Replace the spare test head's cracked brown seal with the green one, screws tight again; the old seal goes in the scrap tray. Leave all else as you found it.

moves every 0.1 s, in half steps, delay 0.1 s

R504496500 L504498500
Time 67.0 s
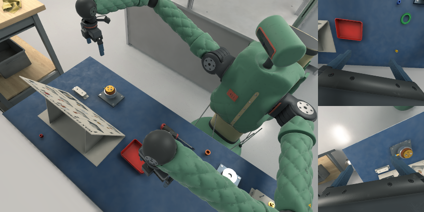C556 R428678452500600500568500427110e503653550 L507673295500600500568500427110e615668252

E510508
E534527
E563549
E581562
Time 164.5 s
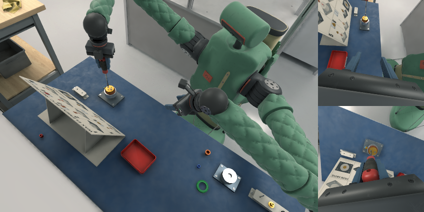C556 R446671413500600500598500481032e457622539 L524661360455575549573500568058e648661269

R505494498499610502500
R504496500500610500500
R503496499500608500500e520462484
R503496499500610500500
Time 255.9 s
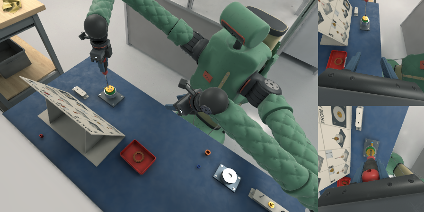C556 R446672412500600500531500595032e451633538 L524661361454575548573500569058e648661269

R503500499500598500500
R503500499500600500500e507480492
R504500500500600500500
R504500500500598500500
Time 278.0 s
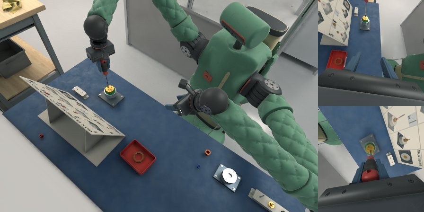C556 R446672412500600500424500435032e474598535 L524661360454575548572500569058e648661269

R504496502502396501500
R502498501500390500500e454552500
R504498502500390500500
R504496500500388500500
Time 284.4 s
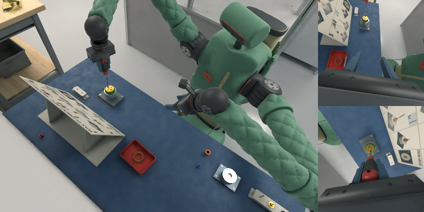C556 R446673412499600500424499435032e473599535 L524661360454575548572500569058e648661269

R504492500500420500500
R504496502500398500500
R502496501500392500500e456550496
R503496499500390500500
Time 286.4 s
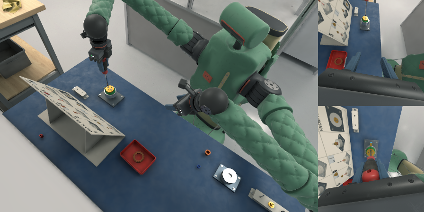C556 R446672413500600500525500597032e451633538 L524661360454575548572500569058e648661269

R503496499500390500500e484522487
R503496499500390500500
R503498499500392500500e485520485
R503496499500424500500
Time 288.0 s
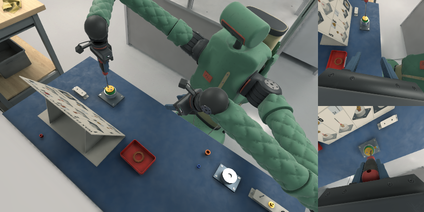C556 R446673412499600500438500579032e450635538 L524661361454575548572500569058e648660269

R504502500500584500500
R504502500498584499500
R504502500498586499500
R504502500498584499500e503486490
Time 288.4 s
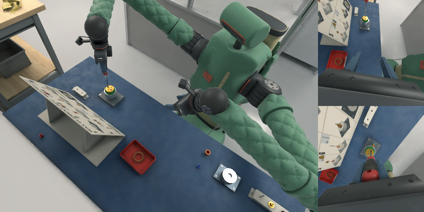C556 R446673412499600500495500600032e452631538 L524661360454575548573500569058e648661269

R503500499500576500500
R503500499501566498500
R503500499498560499500
R504502500498558499500e502492492
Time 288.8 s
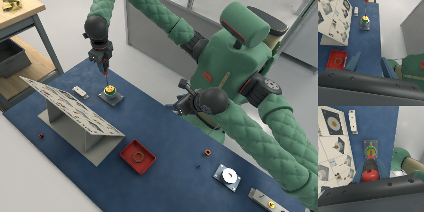C556 R446673412499600500548500587032e454628538 L524661360454575548572500569058e648660269

R504502500500558500500
R503502499500558500500
R503502499500560500500
R503502499498558499500e500492491
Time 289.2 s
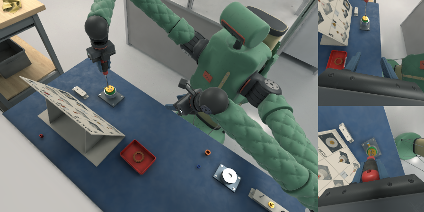C556 R447673412499600500581501559032e456625538 L524661361454575548572500569058e648661269

R503502499498558499500
R502500501498558499500
R503502499498560499500
R503502499500558500500
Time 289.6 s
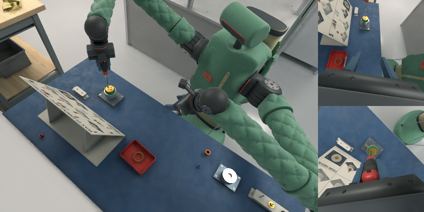C556 R446673412500600500598500521032e458622538 L524661360454575548572500569058e648661269

R503502499500544500500e501490487
R502502501500530500500
R502502501500522500500
R502502501500522500500
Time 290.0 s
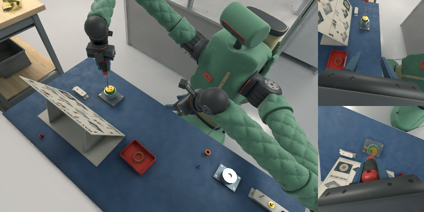C556 R447673412499600500599501489032e459619538 L524661360454575548572500569058e648661269

R502502501500522500500
R503502499500522500500
R503502499500522500500
R502496501500496500500
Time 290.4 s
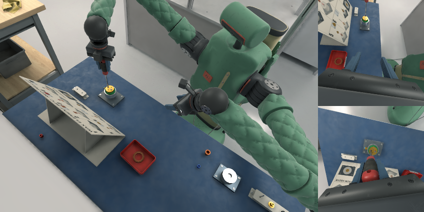C556 R446673412500600500597500475032e460618538 L524661360454575548572500569058e648660269

hold
hold
hold
hold
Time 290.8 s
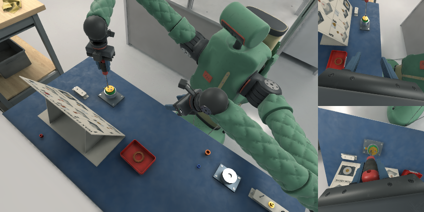C556 R446673412500600500597500477032e460618538 L524661360454575548572500569058e648660269

R504500500499516502500
R503502499500528500500
R503502499500522500500
hold
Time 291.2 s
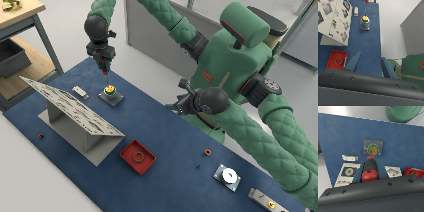C556 R446673412499600500595500468032e461617538 L524661361454575548573500569058e648660269

hold
R502502501
R502502501500502500500
R502502501500500500500
R502500501500496500500
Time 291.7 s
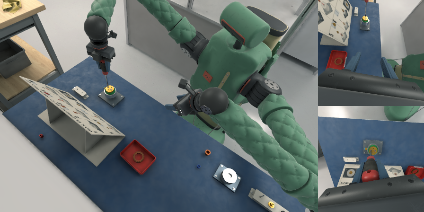C556 R446673412500600500594500465032e461616538 L524661360454575548572500569058e648660269

R502494501500492500500
R504486500500490500500
R511472497498486499500
R522462489495484497500
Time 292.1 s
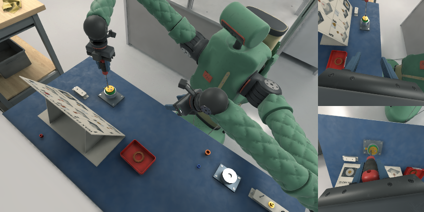C556 R446672412500600500595500469032e461616538 L524661360454575548572500569058e648660269

R543458476489478494500
R563460464483472489500e489504483
R586470452476464485500e482514479
R602482440471456482500e477518476
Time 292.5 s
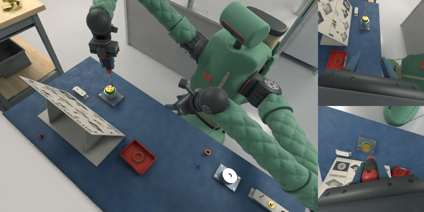C556 R454664407505600493599494485032e461616537 L524661361454575548572500569058e648660269

R609492435467454482500e475522470
R614500435463454484500e472526468
R614508435462454486500e470528467
R613512436459456487500e468530462
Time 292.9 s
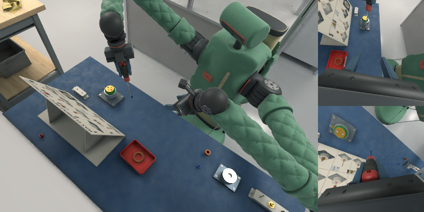C556 R477663394522594475596483521032e457620533 L524661360454575548572500569058e648661269

R610520437457458490500e465536460
R607524438454460493500 L502498501
R593524446458464493500 L497506505
R577522456464470494500 L493514512
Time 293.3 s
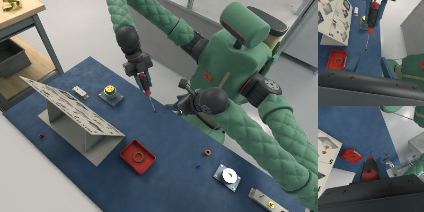C556 R500667380538582458583489554032e451626526 L524661360454575548572500569058e648660269

R557518467474480497500 L485526519
R538512480482488499500 L478538527
R521504491489494499500 L474544531
L473544533
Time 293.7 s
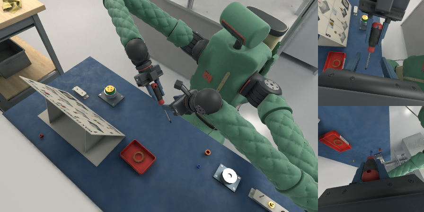C556 R512671373548572450573499568032e447630520 L520667364455575548573500569058e644662269

L477536529
L484530521
L491516513
L495508509
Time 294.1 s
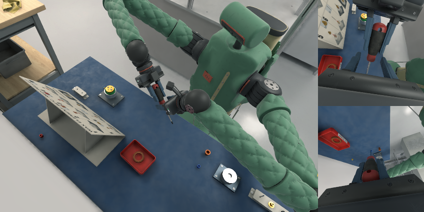C556 R513672372549571449573500569032e446631520 L515675370455575548573500569058e637664269

Le496502500
L502500501500500500460
R502496501 L503498499500500500460
L502496501500500500460
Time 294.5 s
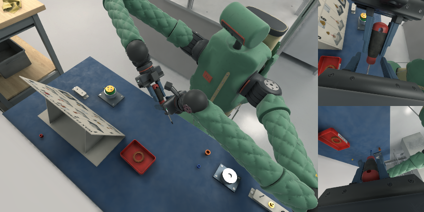C556 R513672372549571449573500569032e446631520 L514677371455575548573500569058e636664269

hold
L502498501500500500465
L503498499
hold
hold
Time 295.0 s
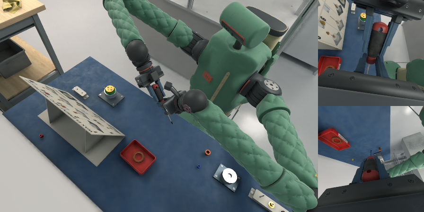C556 R513672372548571449573500569032e446631520 L514677371455575548573499569026e635664269

hold
hold
R504498502500498500526
hold
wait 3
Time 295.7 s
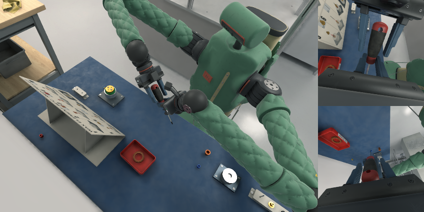C556 R513672372549571449572500569058e446631520 L514677371455575548573499569026e636664269

hold
R498492504
R494484511
R485472519
R476458528
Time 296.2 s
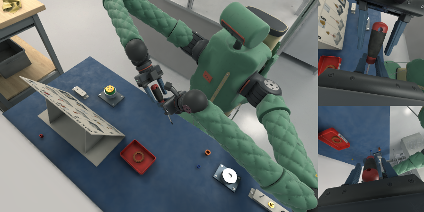C556 R512671373549571449572500569058e446631521 L514677371455575548573499569026e635664269

R465444538
R459434546
R458432548 L505502498498500499500
R462438543 L513510493494498494500
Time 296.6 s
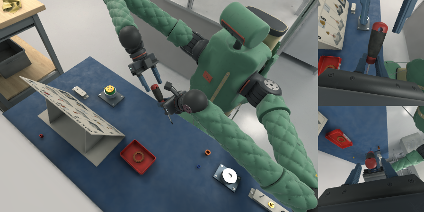C556 R504660381549571449572500569058e448634531 L514677371455575548573499569026e636664269

R471452532 L524526486488496484500
R481466522e498510508 L536540476481494476500
R491480511e496508500 L546556466473490467500
L557570458465488460500
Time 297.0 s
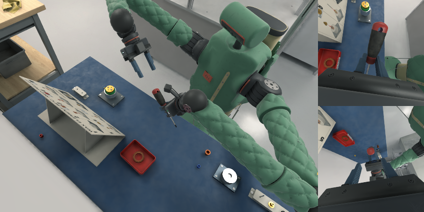C556 R497650388549571449572500569058e450636538 L518683368462583541571498571026e636661269

L563578457461488458500
L562578459463486459500e481468510
L554576464466488466500
L542576473473492474500
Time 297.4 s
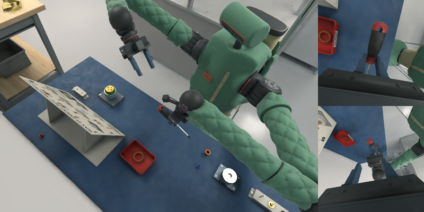C556 R497649389549571449572500569058e450637538 L530699359486598515563497578026e635654271

L528576481483494481500
L516570491490496490500e480522496
L509558496e486524497
L506548501e489526496
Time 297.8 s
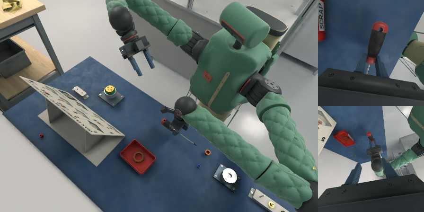C556 R497649389549571449572500569058e450636538 L536715354500600501559499581026e631655271

L504536502
L502522501
L503514499
L503506499
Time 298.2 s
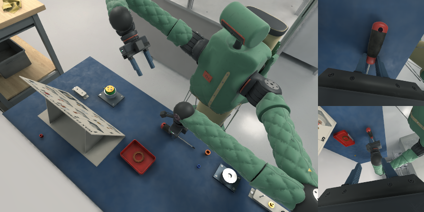C556 R497649389549571449572500569058e450636538 L536724355500600500559500581026e630659271

L502502501
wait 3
L503498499
hold
R504496500
hold
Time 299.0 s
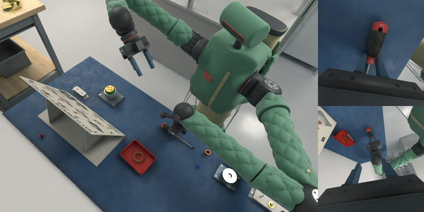C556 R497649389549571449572500569058e450636538 L536725354500600500559500581026e630660270

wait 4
L503498499500500500532
hold
hold
hold
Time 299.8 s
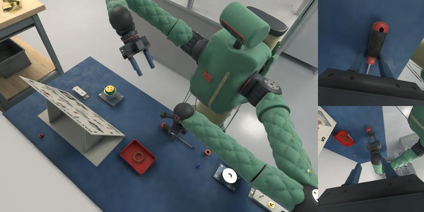C556 R497649389549571449572500569058e450636538 L537725354500600500559500581055e630660270

L502496501
L502492501
L502486501
L502470501
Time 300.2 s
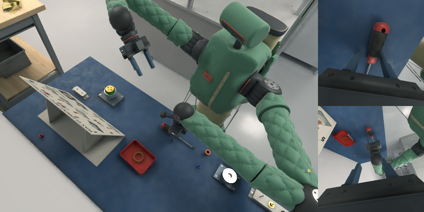C556 R497649389549571449572500569058e450636538 L536724354500600500559500581058e630659270

L502450501
L503430499
L504416500e506462510
L504408502e505456512
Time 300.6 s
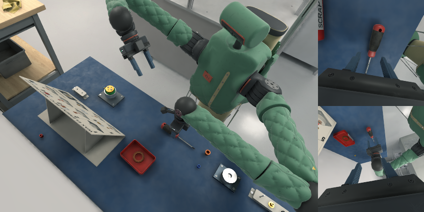C556 R497649389549571449572500569058e450636538 L536712354500600500559500581058e631655271

L502404501e506460510
L501412498e503466511
L503428499e502474508
L503450499e499482506
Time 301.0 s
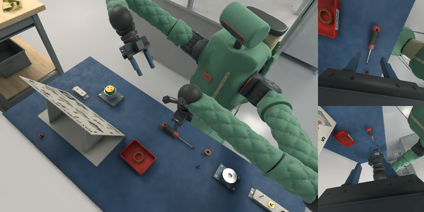C556 R497649389549571449572500569058e450636538 L536694354500600500559500581058e633645274

L504466500
L504484500
hold
L502498501
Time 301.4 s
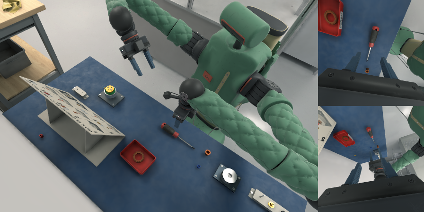C556 R497649389549571449572500569058e450636538 L537688354500600500559500581058e634642275

hold
hold
L503498499
hold
